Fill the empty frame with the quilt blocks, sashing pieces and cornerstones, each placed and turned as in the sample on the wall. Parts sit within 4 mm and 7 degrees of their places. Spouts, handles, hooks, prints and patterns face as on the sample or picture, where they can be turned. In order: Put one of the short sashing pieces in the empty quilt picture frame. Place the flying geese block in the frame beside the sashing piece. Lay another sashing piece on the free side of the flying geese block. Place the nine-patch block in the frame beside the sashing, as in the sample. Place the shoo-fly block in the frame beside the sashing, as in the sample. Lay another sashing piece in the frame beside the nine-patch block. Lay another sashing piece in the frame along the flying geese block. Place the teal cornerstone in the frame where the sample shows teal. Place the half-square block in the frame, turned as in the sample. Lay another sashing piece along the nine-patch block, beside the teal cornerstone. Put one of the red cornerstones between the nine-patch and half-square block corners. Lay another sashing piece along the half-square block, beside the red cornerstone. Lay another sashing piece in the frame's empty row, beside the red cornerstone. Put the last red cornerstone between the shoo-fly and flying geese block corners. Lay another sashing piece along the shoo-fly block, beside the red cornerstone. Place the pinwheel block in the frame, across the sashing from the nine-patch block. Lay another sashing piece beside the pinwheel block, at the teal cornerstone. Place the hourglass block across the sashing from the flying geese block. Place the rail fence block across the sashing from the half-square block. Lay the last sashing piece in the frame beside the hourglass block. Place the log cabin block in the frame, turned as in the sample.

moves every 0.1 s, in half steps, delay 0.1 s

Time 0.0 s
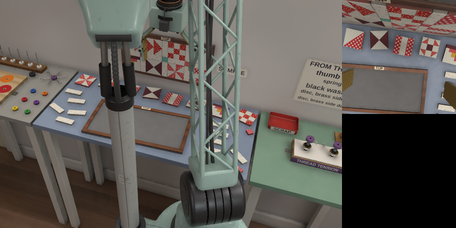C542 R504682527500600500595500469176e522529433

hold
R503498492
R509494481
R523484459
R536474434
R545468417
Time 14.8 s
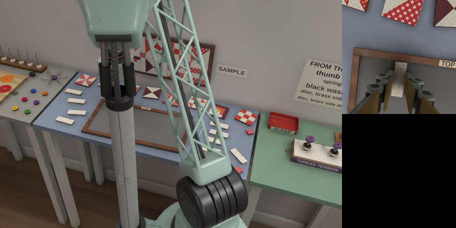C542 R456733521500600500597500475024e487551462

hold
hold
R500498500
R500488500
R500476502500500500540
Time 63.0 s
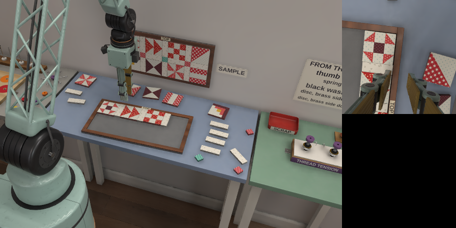C542 R458724535500600500527500596036e438536482

B500562500
B499559500
B499555500
B500551500
B500547500
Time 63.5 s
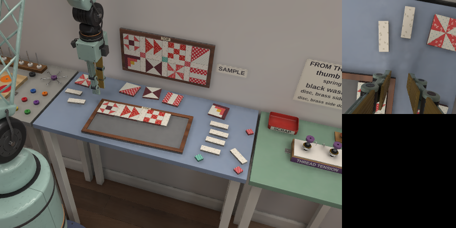C542 R428724544500600500527500596036e407536492

B500543500
B500538500
B499533500
B499528500
B500523500
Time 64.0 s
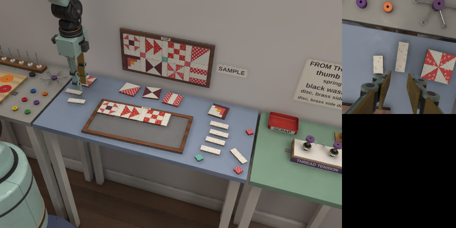C542 R409724550500600500527500596036e386536498

B500517500
B500511500
B500506500
hold
hold
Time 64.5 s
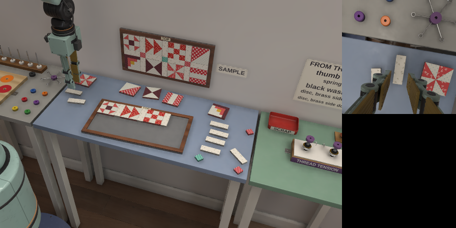C542 R402724552500600500527500596036e378536501

hold
hold
R500502500
R494512502
R488522503
R486526503
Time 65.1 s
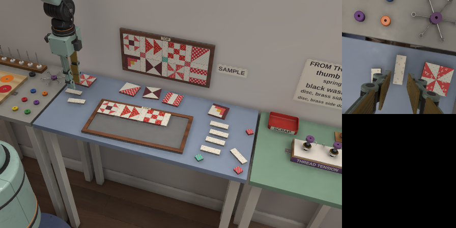C542 R402725552500600500527500596036e379536502

R490526503
R494528502
R498530502
R500524500
R500518500
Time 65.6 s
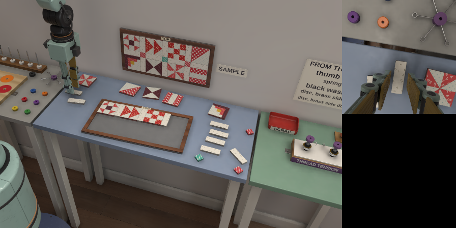C542 R399732553500600500527500596036e380540509

R500510500
hold
hold
R500500500500500500484
hold
hold
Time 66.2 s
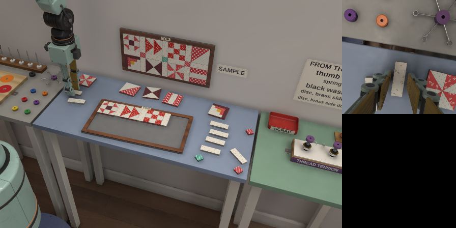C542 R400735553500600500527500596036e381541511

hold
hold
hold
R500498500500500500494
R500486500
R500474498
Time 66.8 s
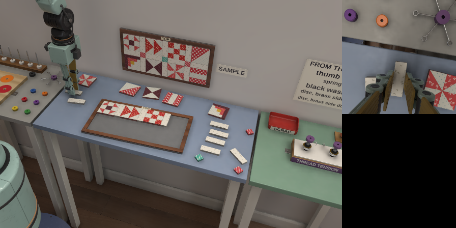C542 R400734553500600500527500596024e381541511

R511468491
R525470482
R550470463
R572474446
R582480439
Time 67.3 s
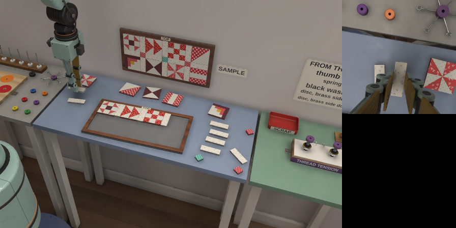C542 R407726548499600501527500596024e382537502

R582482437498498498500
R582486437
R584488439
R584492439
R582494439
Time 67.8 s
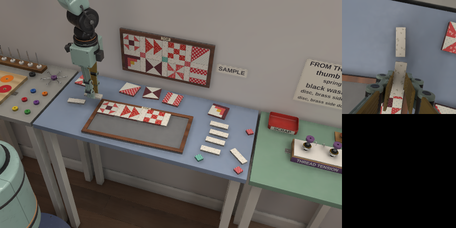C542 R429722531498600502526499597024e392534488

R582500439
R582502437496498496500
R584504437
R584504439
R580510443
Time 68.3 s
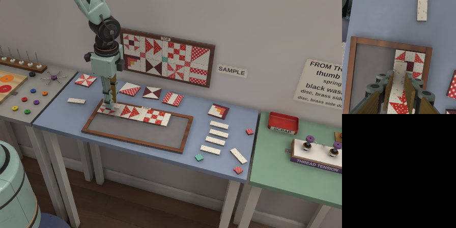C542 R450722515498600502525498597024e404535479

R572512446
R553514459
R534516474
R517512491
hold
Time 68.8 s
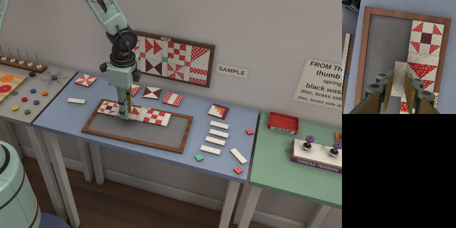C542 R464725504499600501525499597024e414538474

hold
R500500500
R500504500
R500516500
R500530500
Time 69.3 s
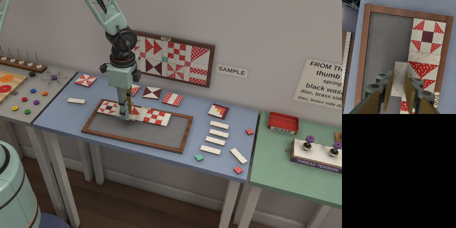C542 R465726505500600500525500597024e415538475

R500528502
R500518502
R500510504
R502508504500500500510
R500504502500500500507
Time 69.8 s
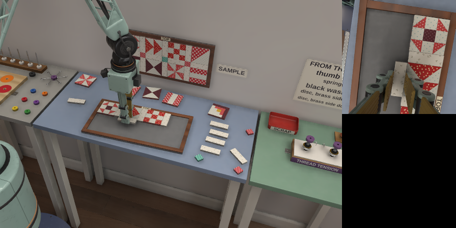C542 R465731505500600500525500597024e419541477

hold
hold
R500498500
R500488500
R502476498500500500505
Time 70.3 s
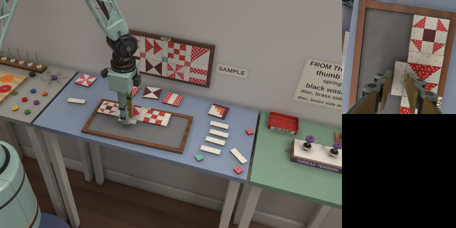C542 R465731505500600500525500597031e419541478

R512470493500504500500
R529474482500508500500
R554478465500516500500
R577482451500524500500
R590486442500528500500
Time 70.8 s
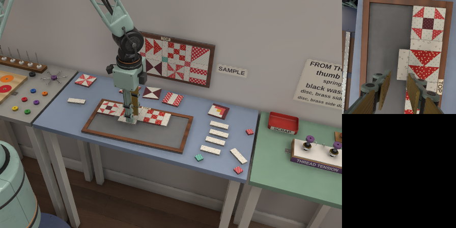C542 R473724500500600501533499594036e418539472

R592490442498528500500
R590490442498530498500
R590494442496530498500
R590496440496528498500
R592500442496528498500
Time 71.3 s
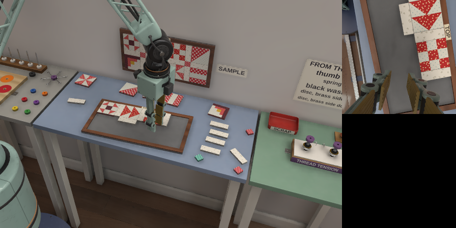C542 R497721485498600501557500582036e429543462

R590504442498528496500
R590506442498528496500
R590510442496530496500
R590512442496528496500
R586516445498526496500
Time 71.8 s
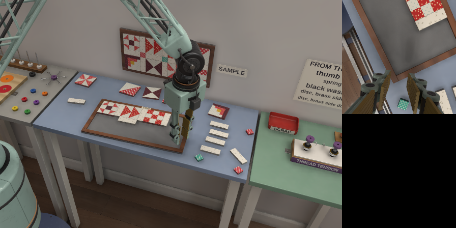C542 R521723469498600501576501565036e442550454

R579518449498524496500
R560522464498520496500
R537524478498512496500
R517516489
hold
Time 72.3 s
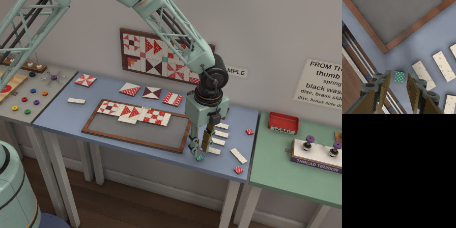C542 R536728459499600501586501551036e454559448

R498500502498500498500
hold
hold
R500518500
R500536500
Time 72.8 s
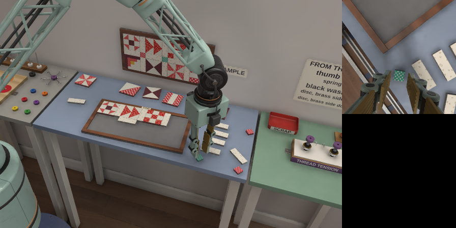C542 R536728459500600500586500551036e454559448

R502538500
R500522500
R500510500500498498500
hold
hold
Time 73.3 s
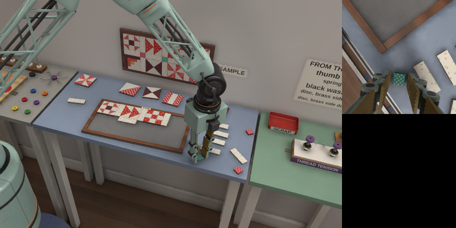C542 R536735459500600500586500552036e458562449

R500498502500500500484
hold
R500500500
hold
hold
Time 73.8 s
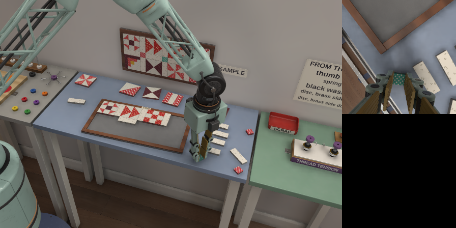C542 R536735459500600500586500552024e458562449

hold
R500498500500500500494
R500488500
R498476502500502500500
R488466507500506500500
R475466518500510500500
R450468537498518502500
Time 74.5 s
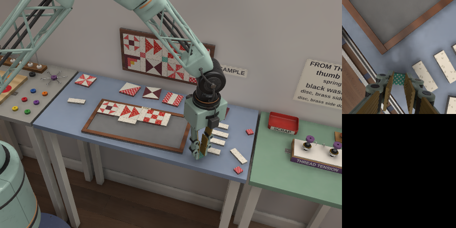C542 R535730460500600501587499550024e455560449

R426472553498528502500
R414478561500532502500
R414480561502532502500
R416486561502532504500
R416490561502532504500
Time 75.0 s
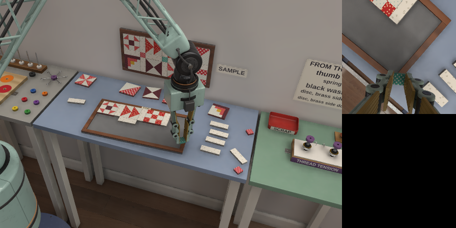C542 R517723473502600499596498528024e441549456

R414496561502532504500
R414498561502534504500
R414502561502534504500
R416504561504532504500
R420508557504530504500
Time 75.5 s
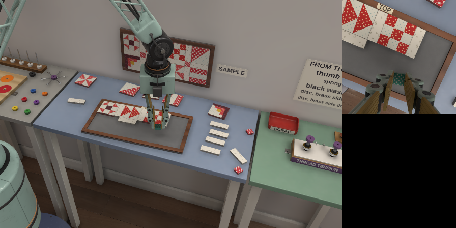C542 R495722489502600499600498497024e427543465

R426510553502528504500
R445514541502522504500
R466516526502514504500
R487512509
R496506502
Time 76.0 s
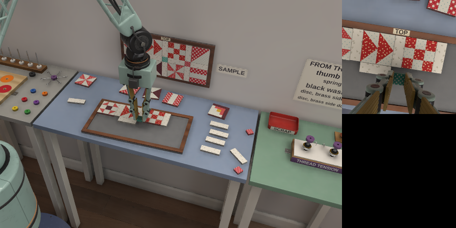C542 R478725501501600499597499475024e421541472

R500500500502500500500
hold
R500500500
R500504500
R500516502
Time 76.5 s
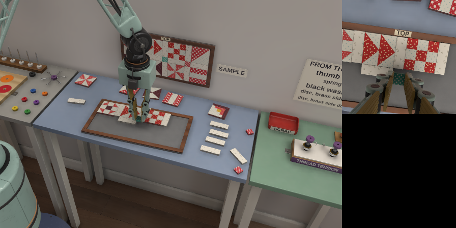C542 R478725501500600500597500475024e421541472

R498528502
R498528504
R498518504
R498510504
R498506504500500500510
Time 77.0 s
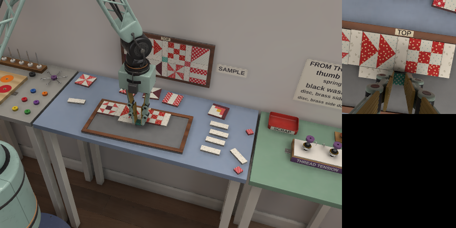C542 R477731502500600500597500475024e425544475

R500504504500500500507
hold
R500500500
R500498500
R500488500
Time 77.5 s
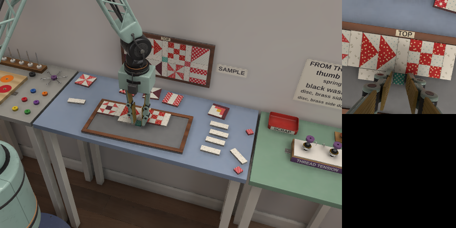C542 R477732502500600500597500475031e426544476

R500476502500500500540
R495470512500502500540
R490474527500502500540
R482478555500504500540
R475482579500506500540
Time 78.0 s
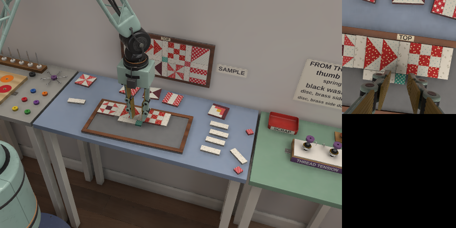C542 R476726505500600500597500474044e421541475

R472486592500508502529
R474492593502508502500
R472496592502508502500
R472498592504506500500
R470504592504506500500
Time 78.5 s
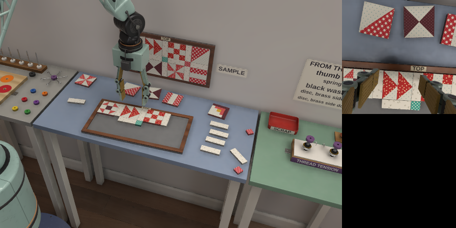C542 R469723527500600499595499468087e415542487

R472508590504508502500
R472512588504508502500
R477514581504506500500
R480520559504504500500
R490524537
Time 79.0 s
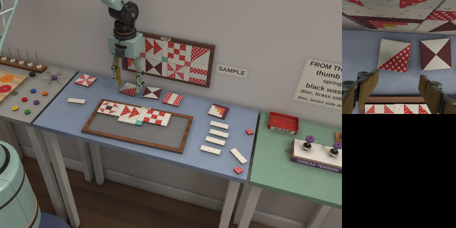C542 R462724551501600499592499462087e411546500

R495516516504502502500
hold
hold
hold
R500520500
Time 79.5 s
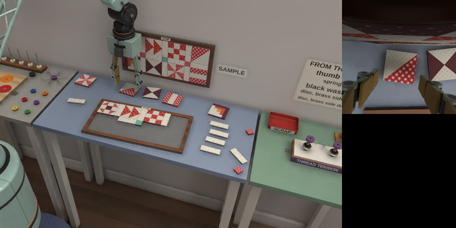C542 R461728556500600500592500460087e412549504

R500538500
R502540500
R500522498
hold
R500504500500500500484
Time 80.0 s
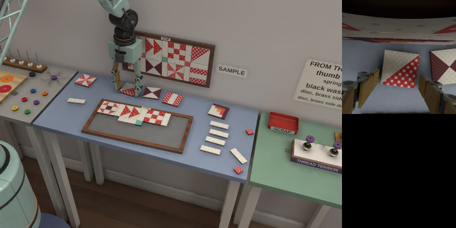C542 R461734555500600500592500460087e416552507

R500500500
hold
hold
hold
hold
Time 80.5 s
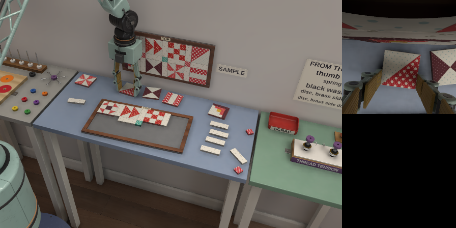C542 R461735556500600500592500460075e416552507

R500498500500500500495
R500488500
R500476498
R505470490500510500500
R513474483500522500500
R528478472500542500500
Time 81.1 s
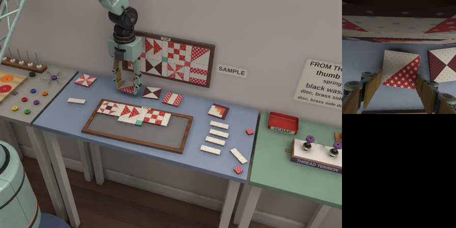C542 R461731555500600500591500458075e414550505

R540480467500560500500
R550484465500568500500
R552486469498570500500
R550486467498570500500
R548488465498568498500
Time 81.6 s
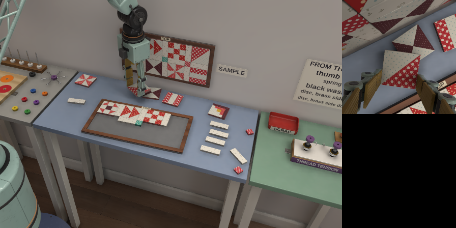C542 R471726547499600501557501418075e418548497

R546490463498568498500
R548490463498570498500
R549492461498570498500
R549494461498568498500
R548496463498568498500
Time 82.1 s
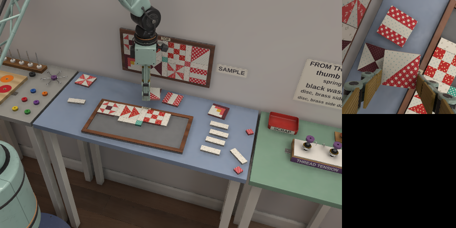C542 R484723537499600500496500400075e423548491

R548496463500570500500
R546498463500570498500
R546500463498570498500
R548500463498570498500
R550500463498568498500
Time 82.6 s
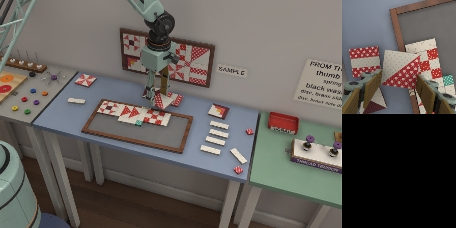C542 R497722527499600501436500423075e430550485

R549502461500568498500
R546504463498570498500
R546506463498570500500
R546508463498570498500
R546508463498566498500
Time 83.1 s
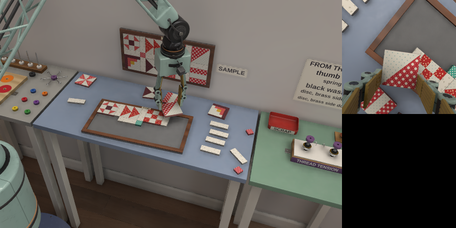C542 R509723517499600500403499477075e437553480

R542508469500560498500
R532510476500544498500
R519510485498528498500
R507508492
hold
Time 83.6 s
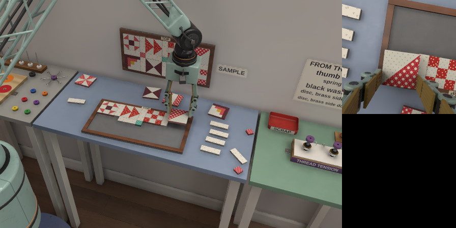C542 R519725510499600501403499524075e444557476

hold
R500498502500500500500
R502502500
R500514500
R498526500
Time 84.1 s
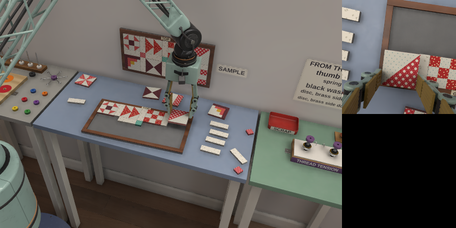C542 R519726510500600500403500525075e444557477

R498524502
R498516502
R496510502
R496508500
R498504500
